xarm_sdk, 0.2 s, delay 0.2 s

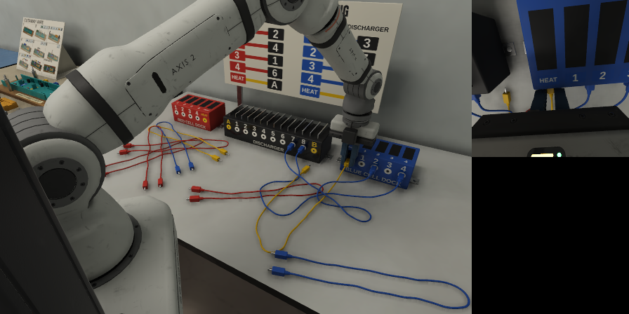R 333 -604 810, -1 0 -100, -71 -70 0, 12. Base. Camera -309 -173 1316, 82 -15 -56, -21 -98 -4
arm.set_servo_cartesian([333.0, -603.8, 810.4, 179.9, 0.4, -45.6])
arm.set_gripper_position(92)
base.move(0.0, 0.0, 0.0)

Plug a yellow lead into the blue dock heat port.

arm.set_servo_cartesian([332.4, -601.9, 811.1, 179.9, 0.2, -45.7])
arm.set_gripper_position(200)
base.move(-0.2, 0.0, 0.0)
